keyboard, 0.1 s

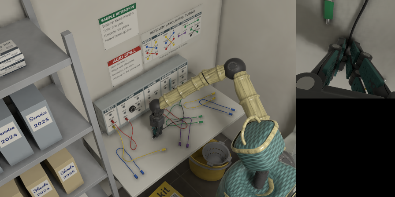R -49 1514 1205, -3 100 -4, 73 -1 -68, 13. Base. Camera 1539, -5 71 71, 100 7 0

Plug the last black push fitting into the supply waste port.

> d12 r13 w7 e2 x13
